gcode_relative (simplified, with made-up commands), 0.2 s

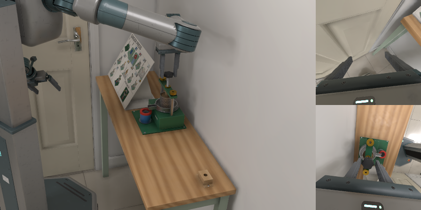R 488 -410 257, 0 0 -100, -81 59 1, 54. L 317 284 -12, 58 6 -81, 47 -84 27, 128. Base. Camera -865 -1281 1059, 71 48 -52, 59 -81 5

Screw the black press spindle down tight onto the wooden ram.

T1 G91 G1 X1.0 Y0.3 Z0.2 A-0.1 B-0.2 C24.8 S54.2
